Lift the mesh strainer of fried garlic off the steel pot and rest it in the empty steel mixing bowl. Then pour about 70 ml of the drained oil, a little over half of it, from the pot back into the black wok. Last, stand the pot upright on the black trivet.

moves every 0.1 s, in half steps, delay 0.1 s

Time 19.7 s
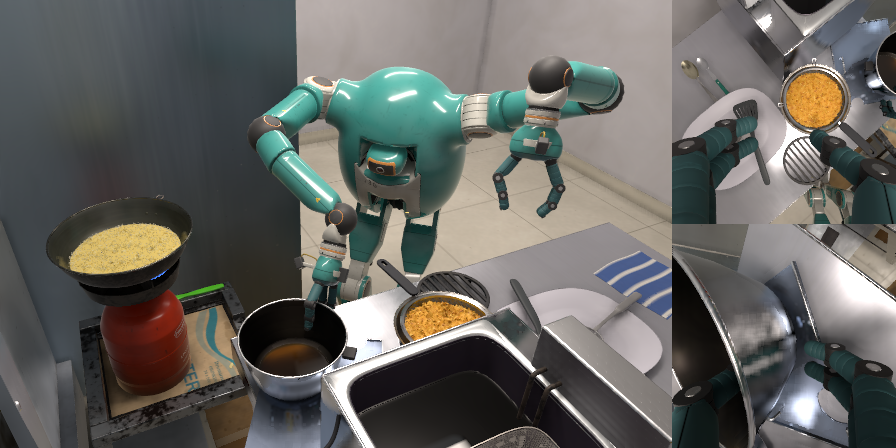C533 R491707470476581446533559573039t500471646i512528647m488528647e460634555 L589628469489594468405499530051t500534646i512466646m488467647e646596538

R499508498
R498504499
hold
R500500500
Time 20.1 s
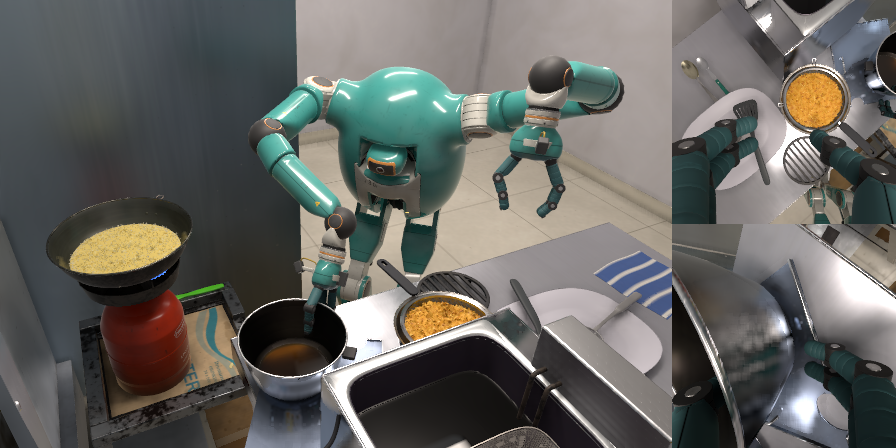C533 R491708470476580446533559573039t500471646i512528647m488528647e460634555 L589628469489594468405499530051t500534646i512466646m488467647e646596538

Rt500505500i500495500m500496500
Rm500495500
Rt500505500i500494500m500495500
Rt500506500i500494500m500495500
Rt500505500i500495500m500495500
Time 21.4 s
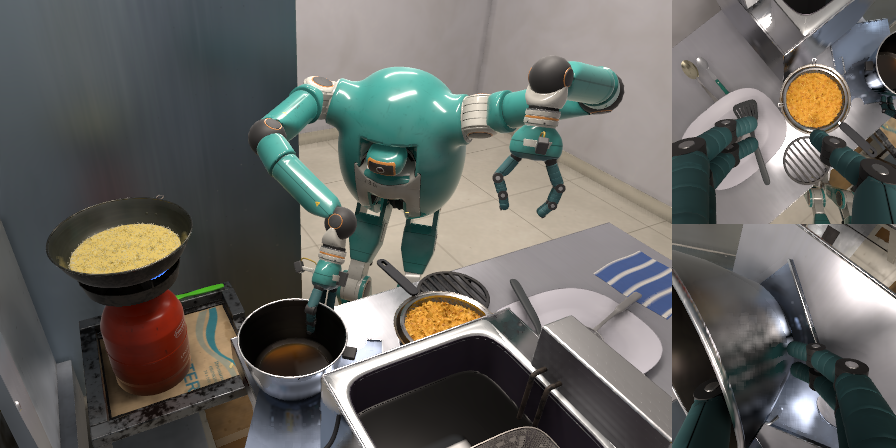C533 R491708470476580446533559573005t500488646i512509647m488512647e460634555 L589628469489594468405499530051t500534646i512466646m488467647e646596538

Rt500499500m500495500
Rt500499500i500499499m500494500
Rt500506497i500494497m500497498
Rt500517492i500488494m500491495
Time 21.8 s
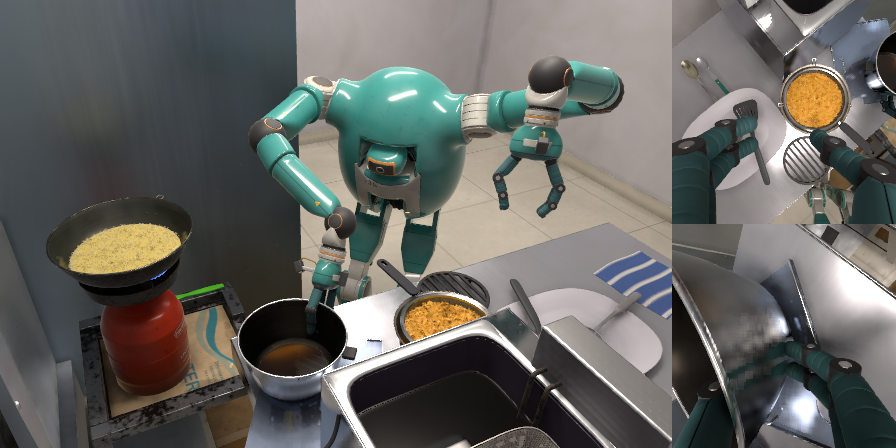C533 R491708470476581446534559573002t500488646i512508647m488508647e460634555 L589628469489594468405499530051t500534646i512466646m488467647e646596538

Rt500524487i500482491m500485491
Rt500524487i500480490m500483491
hold
Ri500480490
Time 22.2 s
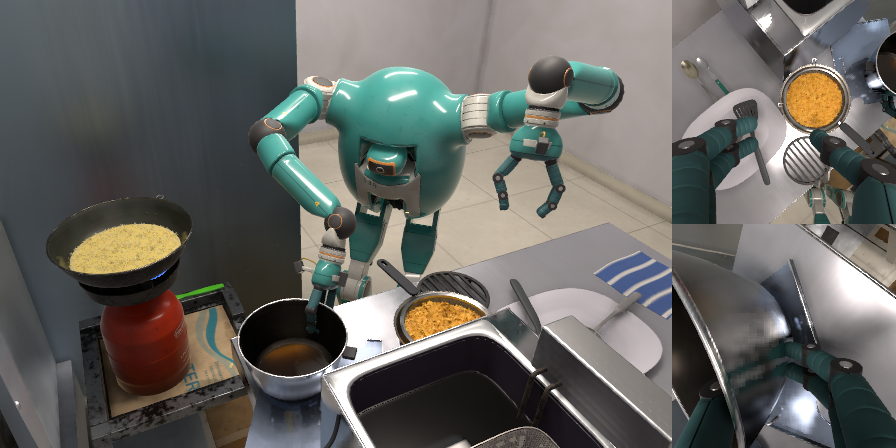C533 R491708470476581446534559573000t500492645i512507647m488507646e460634555 L589628469489594468405499530051t500534646i512466646m488467647e646596538

hold
hold
R500496500
R500492500
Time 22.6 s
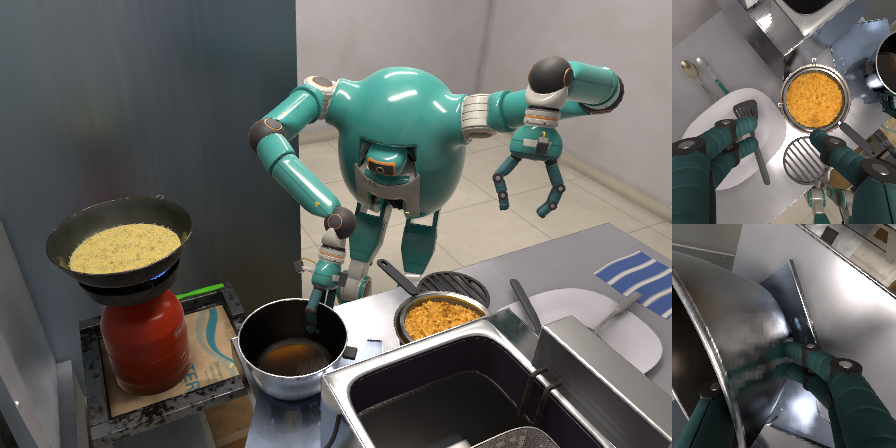C533 R491708470476581446534559574000t500492645i512507647m488507646e460634555 L589628469489594468405499530051t500534646i512466646m488467647e646596538

R499484502
R499472502
R499458504
R496446505
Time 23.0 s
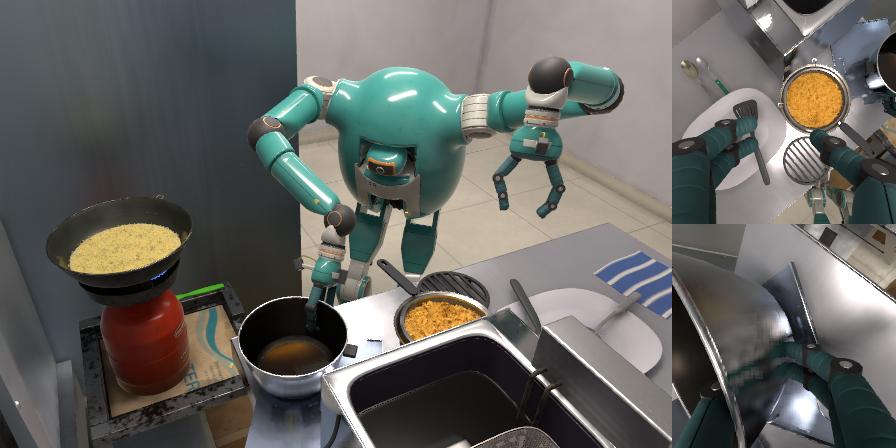C533 R490705470476581447534558574000t500492645i512507647m488508646e459631556 L589628469489594468405499530051t500534646i512466646m488467647e646596538

R496434507
R497432510
R497440510e492460508
R497454510
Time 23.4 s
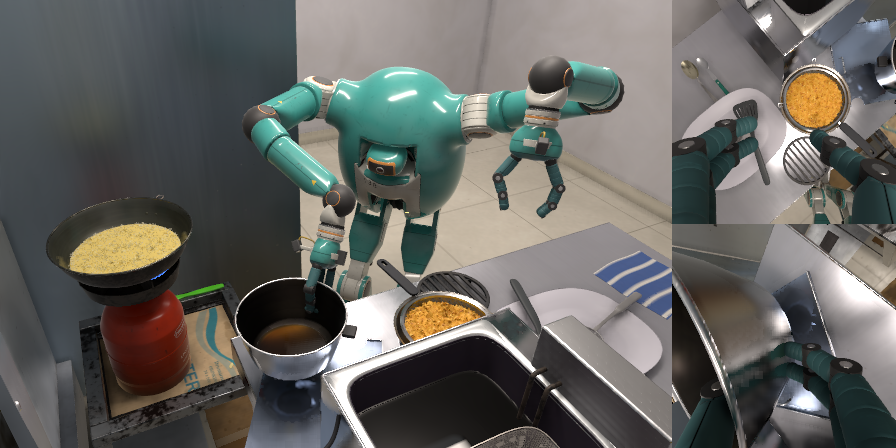C533 R490692472476581447534558574000t500492645i512507647m488508646e456623558 L589628469489594468405499530051t500534646i512466646m488467647e646596538

R496466505
R497478503
R499488502
hold
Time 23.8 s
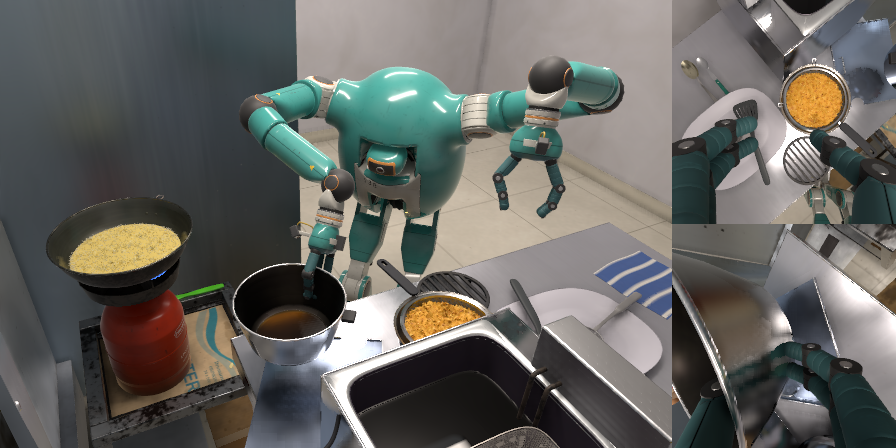C533 R489686473476581447534558574000t500492645i512507647m488508646e455621559 L589628469489594468405499530051t500534646i512466646m488467647e646596538

hold
R502496501495500503500
hold
hold
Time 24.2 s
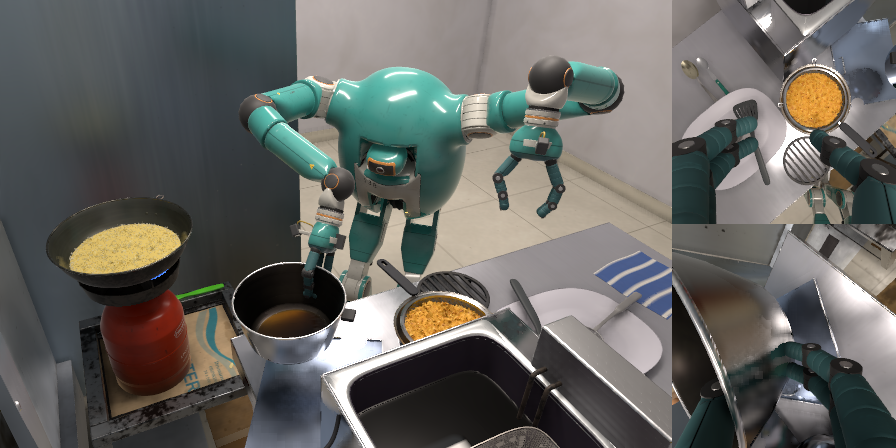C533 R489686473476581447533559574000t500493645i512507647m488508646e455620559 L589628469489594468405499530051t500534646i512466646m488467647e646596538

R497492503496502501500
R494486509496504501500
R489478516496506501500
R485470523496508501500
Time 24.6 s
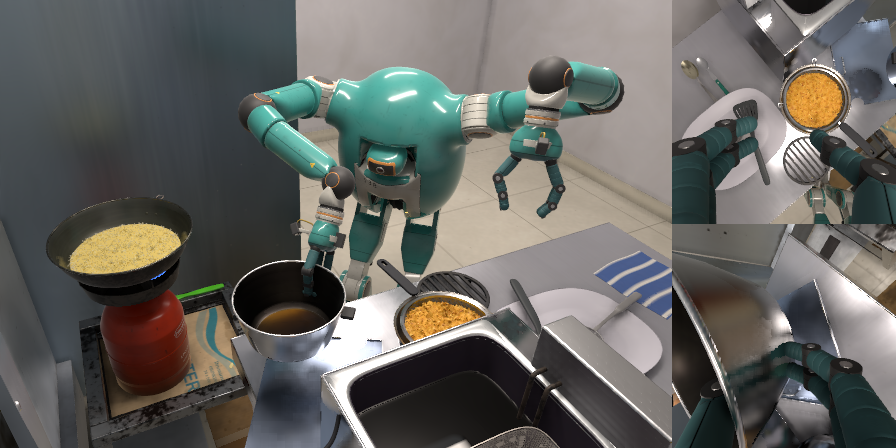C533 R488684474475581446535559573000t500493645i512507647m488508646e454619560 L589628469489594468405499530051t500534646i512466646m488467647e646596538

R477460531496512499500
R471454540497516497500t500522488i500479489
R465454544497520495500
R462456548500524494500
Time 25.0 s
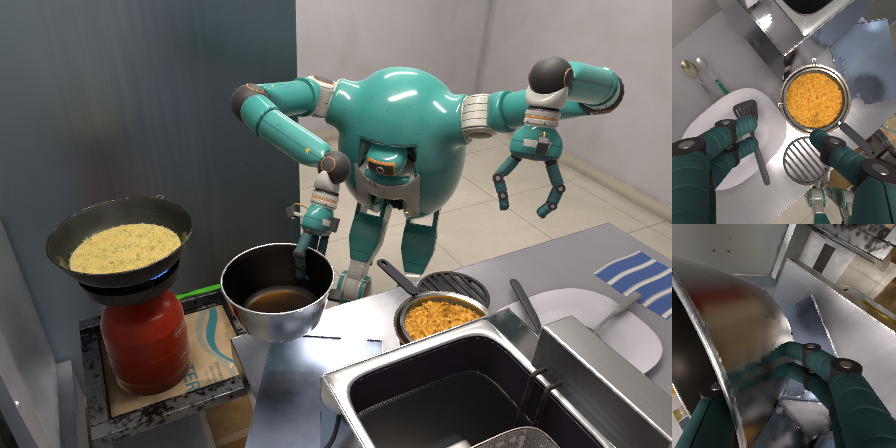C533 R483676482471581448543559568000t500493645i512507647m488508646e447613565 L589628469489594468405499530051t500534646i512466646m488467647e646596538

R458456549500528492500e470466533
R456456548501532490500
R456460548503532488500
R456462546504530486500
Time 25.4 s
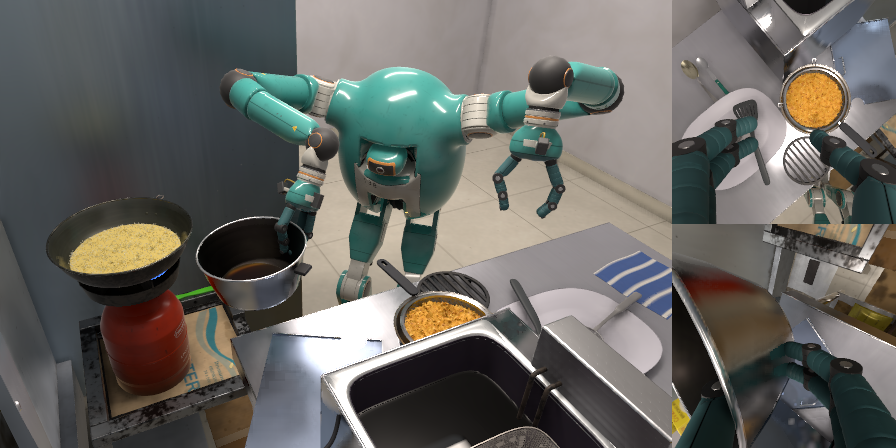C533 R473667492468584457562553558000t500493645i512507647m488508646e441608572 L589628469489594468405499530051t500534646i512466646m488467647e646596538

R454464546504530486500
R453462543502532486500
R454462539500530484500
R458462534500528484500
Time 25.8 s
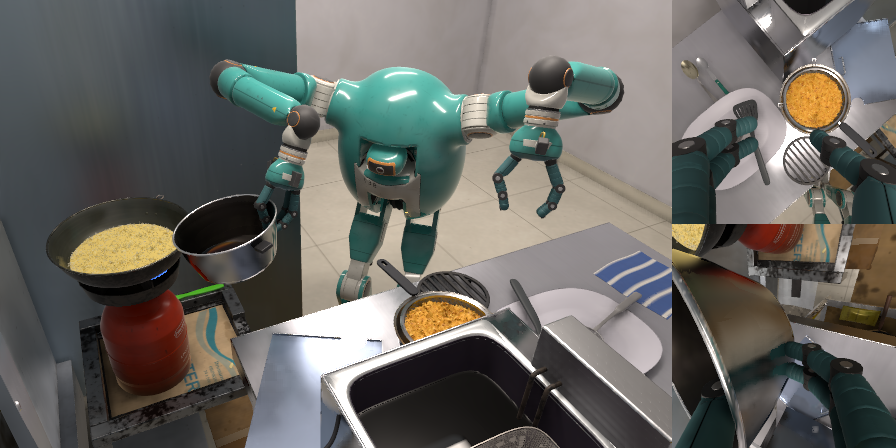C533 R463660502470589467580543543000t500493645i512507647m488507646e433605581 L589628469489594468405499530051t500534646i512466646m488467647e646596538

R456462532499526481500
R455458529498526479500e471488546
R453460529498526479500e473490545
R455462527496526478500e477494539
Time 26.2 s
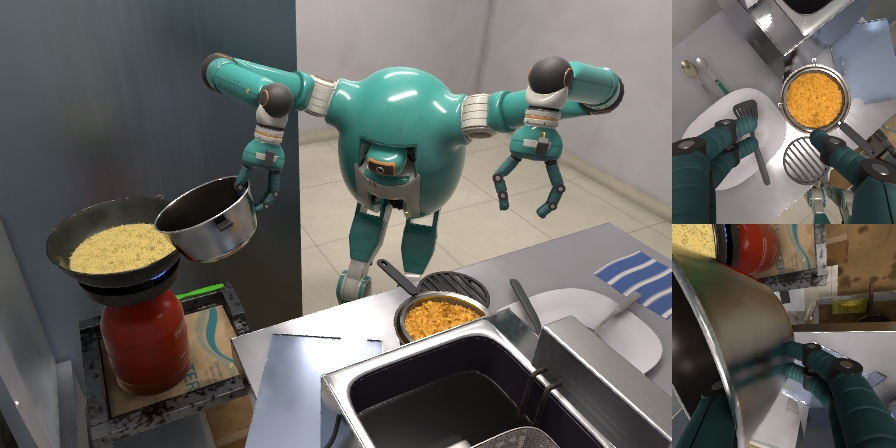C533 R454652509480594472593528526000t500493645i512508647m488507646e427603590 L589628469489594468405499530051t500534646i512466646m488467647e646596538

R453464527498524479500e476498541
R454462525498524479500t500522487i500477488m500485492e481494538
R454464523495522480500
R455470519495518480500
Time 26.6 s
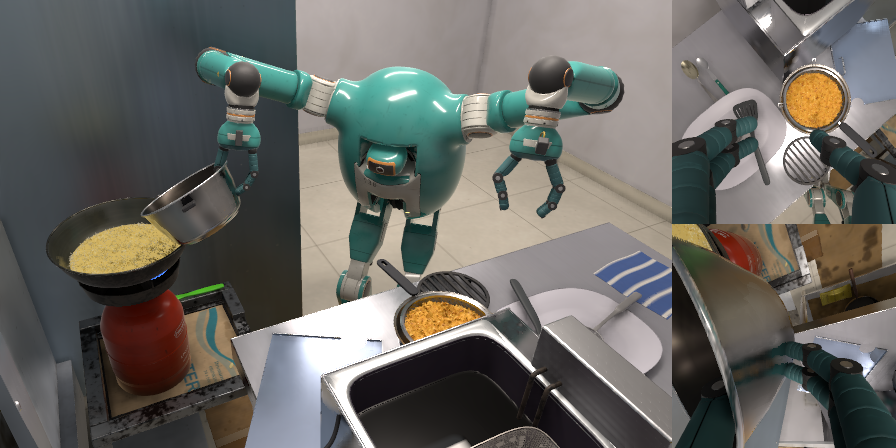C533 R444645514492596473599510507000t500492645i512507647m488506646e422603600 L589628469489594468405499530051t500534646i512466646m488467647e646596538

R455474515495512480500
R452480508495510480500
R453484504495506482500
R456486501495502482500m500486494
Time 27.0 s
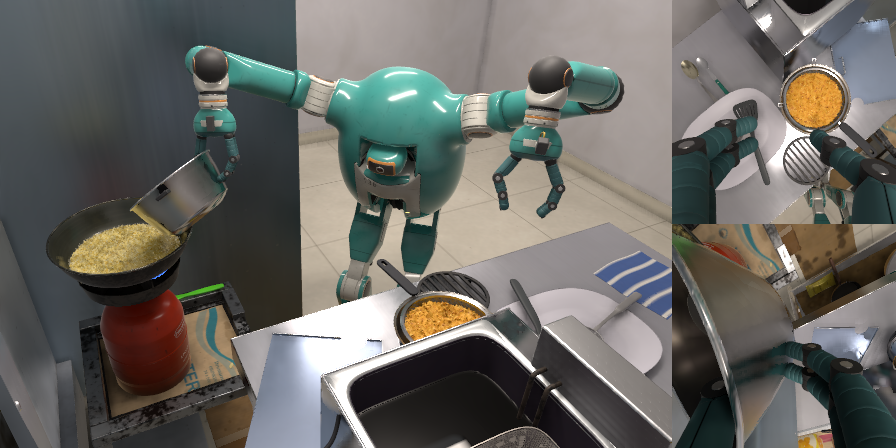C533 R434640517506595470600493498000t500492645i512507647m488506645e418606605 L589628469489594468405499530051t500534646i512466646m488467647e646596538

R459488499492500483500
R463490500492500485500
R469492500493500488500
R477494500496500491500
